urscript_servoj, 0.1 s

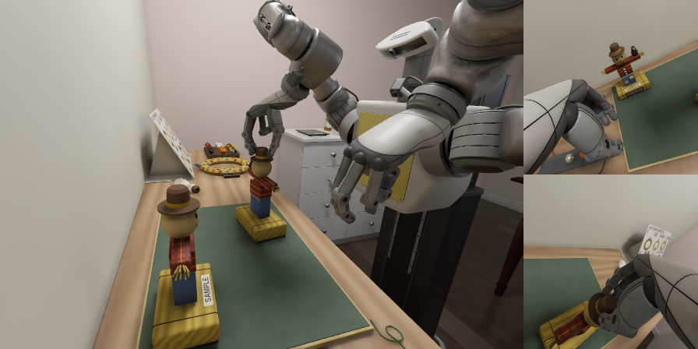R joints 133 35 -100 102 -75 96 -46, 475 -5 1023, 1 -2 -100, 63 -78 2, 27, tips 15 28 133, 28 72 135, 8 71 135, -11 47 60. L joints 106 106 -81 137 -91 70 -112, 422 285 1001, 1 -13 -99, -99 -14 0, 32, tips 15 -26 134, 26 -75 136, 7 -75 135, -11 -43 71. Torso joints 564. Base. Camera 665 552 1156, -31 -90 -31, -95 31 3
servoj([2.3173, 0.6046, -1.7414, 1.7879, -1.3054, 1.6700, -0.8015]) # right
rq_move(188) # right
set_thumb([0.015, 0.028, 0.133]) # right
set_index([0.028, 0.072, 0.135]) # right
set_middle([0.008, 0.071, 0.135]) # right
set_ring([-0.011, 0.047, 0.060]) # right
servoj([1.8453, 1.8431, -1.4153, 2.3920, -1.5897, 1.2195, -1.9492]) # left
rq_move(175) # left
set_thumb([0.015, -0.026, 0.134]) # left
set_index([0.026, -0.075, 0.136]) # left
set_middle([0.007, -0.075, 0.135]) # left
set_ring([-0.011, -0.043, 0.071]) # left
set_torso([0.564])
set_base([0.000, 0.000, 0.0000])

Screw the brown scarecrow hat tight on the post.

servoj([2.3295, 0.6144, -1.7358, 1.7840, -1.2965, 1.6858, -0.8094]) # right
rq_move(153) # right
set_thumb([0.014, 0.020, 0.133]) # right
set_index([0.027, 0.081, 0.135]) # right
set_middle([0.008, 0.081, 0.135]) # right
set_ring([-0.011, 0.045, 0.065]) # right
servoj([1.8450, 1.8430, -1.4156, 2.3950, -1.5920, 1.2194, -1.9460]) # left
rq_move(176) # left
set_thumb([0.014, -0.026, 0.134]) # left
